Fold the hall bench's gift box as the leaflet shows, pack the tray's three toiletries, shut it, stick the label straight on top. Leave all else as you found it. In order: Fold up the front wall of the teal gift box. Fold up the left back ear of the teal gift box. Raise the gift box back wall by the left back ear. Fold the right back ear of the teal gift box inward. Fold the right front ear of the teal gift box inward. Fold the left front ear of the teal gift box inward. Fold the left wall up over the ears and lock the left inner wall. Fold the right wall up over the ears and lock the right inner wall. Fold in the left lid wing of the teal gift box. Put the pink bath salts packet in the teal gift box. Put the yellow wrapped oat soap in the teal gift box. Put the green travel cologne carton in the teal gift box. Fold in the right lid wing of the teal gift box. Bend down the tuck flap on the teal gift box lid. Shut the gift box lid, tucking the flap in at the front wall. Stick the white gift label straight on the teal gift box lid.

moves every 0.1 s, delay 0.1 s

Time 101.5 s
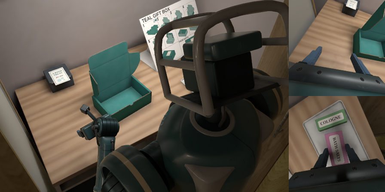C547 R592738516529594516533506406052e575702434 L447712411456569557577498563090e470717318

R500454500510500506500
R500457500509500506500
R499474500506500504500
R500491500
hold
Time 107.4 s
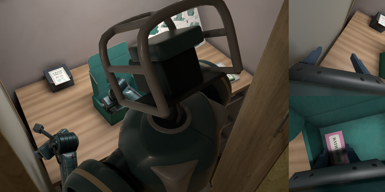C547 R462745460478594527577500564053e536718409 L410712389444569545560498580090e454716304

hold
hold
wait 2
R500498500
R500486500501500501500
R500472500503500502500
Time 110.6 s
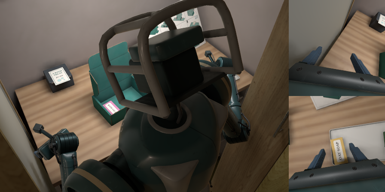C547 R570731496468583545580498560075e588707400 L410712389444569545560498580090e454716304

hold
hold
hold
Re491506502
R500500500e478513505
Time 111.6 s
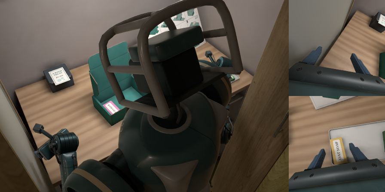C547 R570731496468583546580498560075e574714403 L410712389444569545560498580090e454717304

hold
hold
R500501500
hold
hold
R500506500495500497497
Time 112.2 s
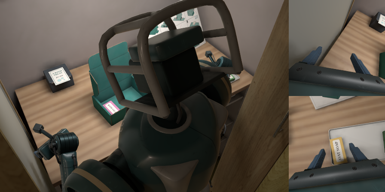C547 R570731496468583546580498560075e567716406 L410712389444569545560498580090e454717304

R501513500489500493496
R501515500487500491497
R501515499487500492500
R501515499489500493500
R500516500491500494500
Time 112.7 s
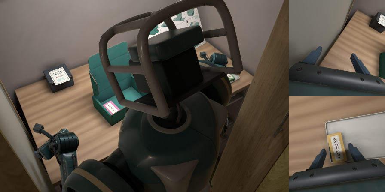C547 R570738496480594528580499560069e571714411 L410712389444569545560498580090e454717304

R500518500493501496500
R500518500496500497500
R500512500498500498497
hold
hold
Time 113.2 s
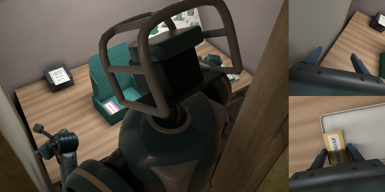C547 R570746496486597519580500560066e571713414 L410712389444569545560498580090e454717304

R500501501501500500497
hold
R500501500500500500497
hold
R500501501500500500497
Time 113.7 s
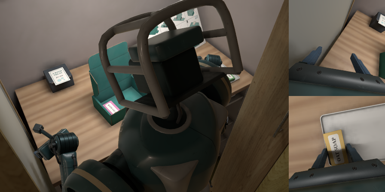C547 R570746496486597519580500560060e571713414 L410712389444569545560498580090e454717304

hold
R501500501501500500497
hold
R500501500500500500497
hold
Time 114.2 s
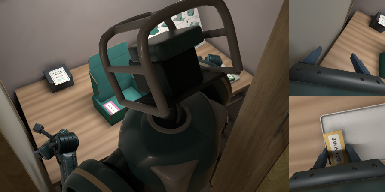C547 R570746496485597519580500560053e571713414 L410712389444570545560498580090e454717304

R500501500500500500497
hold
R500499500
R500488500503500502500e497502499
R500476500507500504500e497502496
R499471500510500506500e497502492
R500473500512500507500e497503490
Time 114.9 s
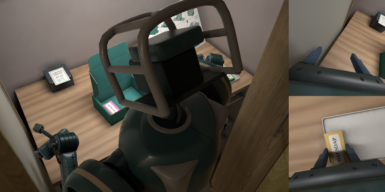C547 R570743496483596522580500560052e570714413 L410712389444570545560498580090e454717304

R501483500508500505500
hold
hold
hold
R478493494501500500500
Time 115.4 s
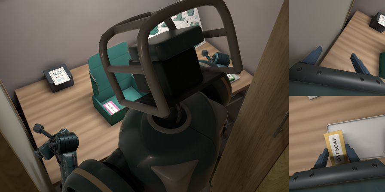C547 R570734496476591534580499560052e570715410 L410712389444570545560498580090e454717304

R457487489501499501500
R448486487501499502500
R449486487
R450486487501499502500e475506495
R450485487502499502500e474505496
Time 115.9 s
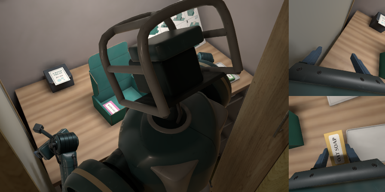C547 R547727490474590536580499561052e561717407 L410712389444569545560498580090e454717304

R449486487e475503497
R450486487501499501500
R450488487501499502500
R449491487501499502500
R449495487
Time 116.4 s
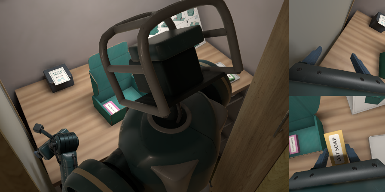C547 R519720483471588538579499562052e548719405 L410712389444569545560498580090e454716304

R448497486
R449501485499499500500
R449504485
R449505485499499500500e481498498
R451508486498499499500e486498503
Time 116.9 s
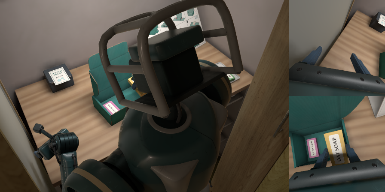C547 R491720475471588537578499562052e535719403 L410712389444570545560498580090e454716304

R463522490495500496500
R476536495492500494500
R488545499490499493500
R496545501490500493500
R500535501492500494500
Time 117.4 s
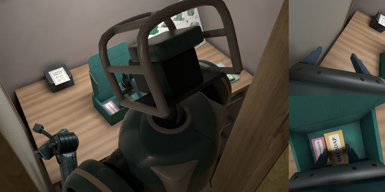C547 R476737471480595525578499563052e529718404 L410712389444569545560498580090e454717304

R501523501495500496507
R501511500
R501503500
hold
R500500500
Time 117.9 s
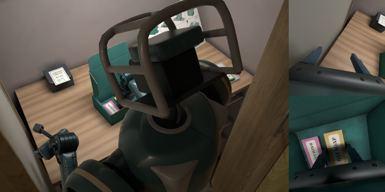C547 R476746472485597519578500563059e528717405 L410712389444569545560498580090e454717304

hold
R500498500
R500486499502500502500
R500471499505500504500
R502461498509500507500
R506459498512500509500e515504495
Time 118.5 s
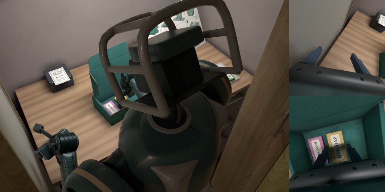C547 R476737471481595524578500563059e528717405 L410712389444570545560498580090e454717304

R518466504510501508500
R531476512506502505500
R541485518503503503500
R546490521502504501500
R548492521501504501500
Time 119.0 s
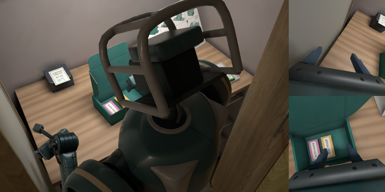C547 R489723475472589537580500561059e538719405 L410712389444570545560498580090e454717304

R547494521501503501500
R548497521501503500500
R549499520500503500500
R549502520500503500500
R548504519500503500500
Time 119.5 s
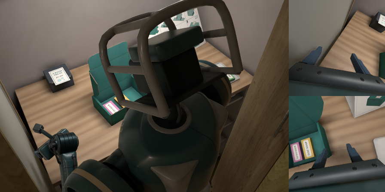C547 R518721488473588540583501555059e550719409 L410712389444569545560498580090e454717304

R548505519499503499500
R549505519499502499500
R549506519499502500500
R549506518499503500500
R548506518
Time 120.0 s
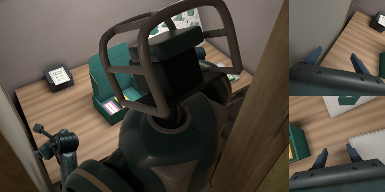C547 R545724499475588539586502551059e561716414 L410712389444569545560498580090e454717304

R548506519500502500500e516492511
R549506519500503500500e515491512
R549506518499503499500e517489513
R549506518499502499500
R548506519499502500500
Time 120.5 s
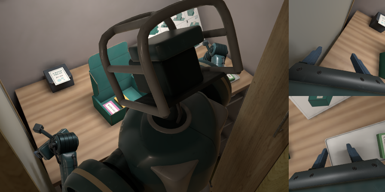C547 R572727509477589539588502548059e571711420 L410712389444569545560498580090e454716304

R548506519500503500500
R548506518500503499500
R549506518499503499500
R549505519
R549506519499502500500
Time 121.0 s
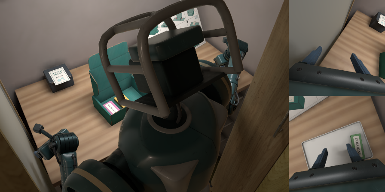C547 R598731520478590539590503543059e582702430 L410712389444569545560498580090e454716304

R545506518499503500500
R528503511500502499500
R510501504
hold
hold
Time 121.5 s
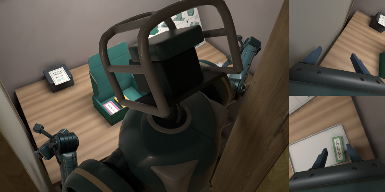C547 R614733526479590539591504541059e589689439 L410712389444569545560498580090e454716304

R499510499494500496497
R499520498489500493496
R500523498488501493497
R500522498489501493500
R500521499492500495500
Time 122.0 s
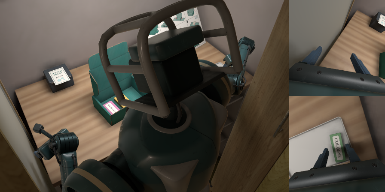C547 R614741525488596525591501540053e588687443 L410712389444569545560498580090e454716304

R501520499496500497500
R501512500
R500504500
R500500500500500500497
hold
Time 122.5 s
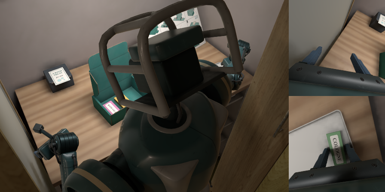C547 R614747525492598520591499540052e586684447 L410712389444569545560498580090e454716304

R500500500500500500497
hold
R499500500500500500497
hold
R500500500500500500497
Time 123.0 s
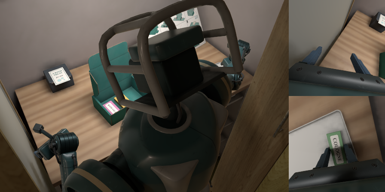C547 R614748525492598519591499540044e586684447 L410712389444569545560498580090e454716304

hold
R500500500500500500497
hold
R500500500500500500497
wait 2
R500498500500500501500
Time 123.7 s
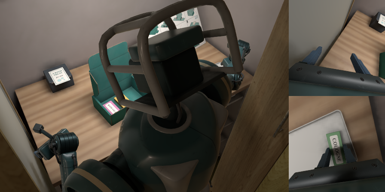C547 R614748525492598519591499540038e586684446 L410712389444569545560498580090e454716304

R501487501503500502500
R501476501506500504500
R501472500510500506500
R501474500512500507500
R500484499508500505500
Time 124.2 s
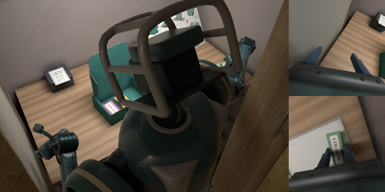C547 R614738525485594530591501540038e589687442 L410712389444569545560498580090e454716304

hold
hold
hold
R479497492500499500500
R457494483501498500500
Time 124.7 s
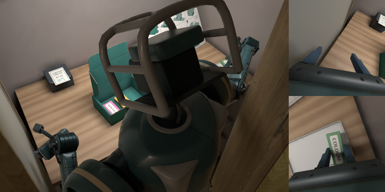C547 R613735524482592535591502541038e589689439 L410712389444569545560498580090e454716304

R448493480502497500500
R448492480502497501500e478528478
R448493480501498501500e477525480
R448493481501498501500
R448493481501497501500
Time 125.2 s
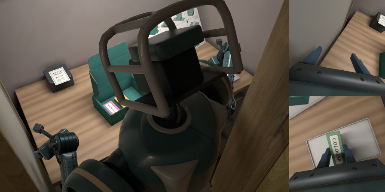C547 R585731514481591537590501544038e579705426 L410712389444570545560498580090e454716304

R448492481501497501500
R448492481501497501500
R448493481501497501500
R448493481501498501500
R448493481502498501500
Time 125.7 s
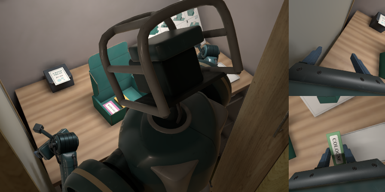C547 R560727504478590538587501549038e569713417 L410712389444569545560498580090e454717304

R449493480502497501500e477509489
R449492481501497501500
R449492481501497500500
R449493481501497500500
R449494482501497501500
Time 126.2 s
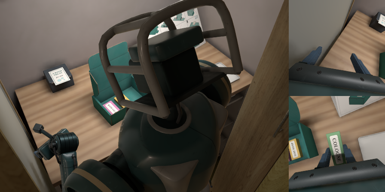C547 R529722492475588540585500553038e557717412 L410712389444569545560498580090e454717304

R448496483501497501500
R448499484500496500500
R448503485499495500500
R448509487498494499500e475500498
R452516490497494498500
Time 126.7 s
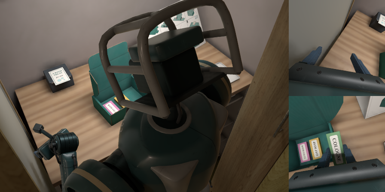C547 R503721484473588539581500558038e546719410 L410712389444569545560498580090e454717304

R468528495492496495500
R485539499488498491500
R496540502488500491500
R499536501490500493500
R500529500494500495500
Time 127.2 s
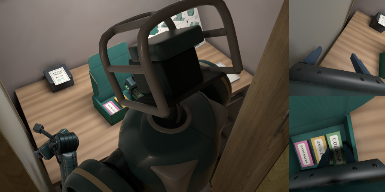C547 R488739482483596521578500563038e537717413 L410712389444570545560498580090e454717304

R500522500497500497507
R501512500
hold
hold
hold
hold
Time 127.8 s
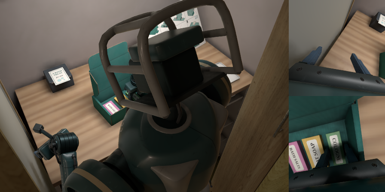C547 R488747481487598517578500563045e536717414 L410712389444569545560498580090e454716304

R500498500
R500486500501500501500
R500473500503500503500
R501465499507500506500
R501463497511500509497
R496465493512499510496
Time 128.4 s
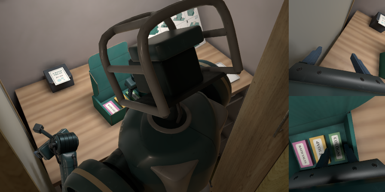C547 R488737481482596522578500563045e537717414 L410712389444570545560498580090e454716304

R487469490511497509497
R471477485508493507500
R459486479505491506497
R453490477504490505500
R455491478503491504497e481498492
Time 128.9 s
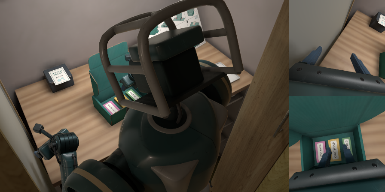C547 R480723475466587535573500569036e536718408 L410712389444569545560498580090e454716304

R472494486502494503500e487499494
R491498495501498501497
hold
R500500500500500500497
R500501500
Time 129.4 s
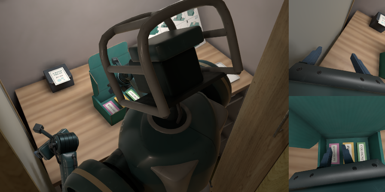C547 R465719468458584535565501576030e530718405 L410712389444569545560498580090e454717304

R500501500500500500497
hold
R500500500499500500497
hold
R500500500500500500497
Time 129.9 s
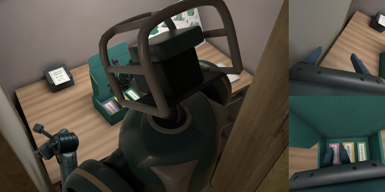C547 R465720468458584535565501576021e530718405 L410712389444569545560498580090e454717304

hold
R500500500500500500497
hold
R500500500500500500497
hold
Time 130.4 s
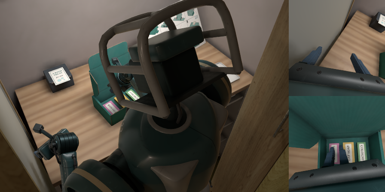C547 R465720468458584535565501576015e530718405 L410712389444569545560498580090e454717304

R500500500500500500497
hold
R500500500500500500497
hold
hold
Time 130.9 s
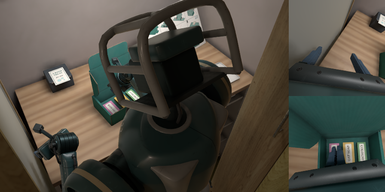C547 R465720468458584535565501576000e530718405 L410712389444569545560498580090e454717304

B498497497
B496492491
B493486483
B489480476
R501500501 B486475471
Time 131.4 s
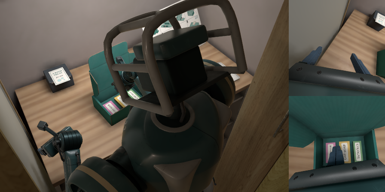C547 R471720471460584536567501574000e535718407 L414712393445570546562498578090e456717307

B484471467
B483469464
B482467461
B481466459
B481466460
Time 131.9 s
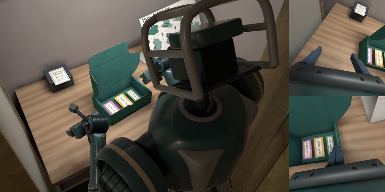C547 R505720483464584541576501565000e560718411 L439712414451570553572498569090e469717323

B482468462
B484471465
B486474468
B488478474
B490483480
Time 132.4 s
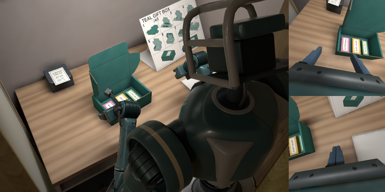C547 R541720491470584545584501554000e588718412 L465712430458569559580498559090e485717338

B494488486
hold
hold
hold
hold
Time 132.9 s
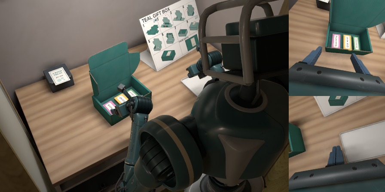C547 R556720492472584546587501550000e596718412 L477712437462570561584498555090e490717342

hold
hold
hold
L494501504496507500500
L488501508492513501500
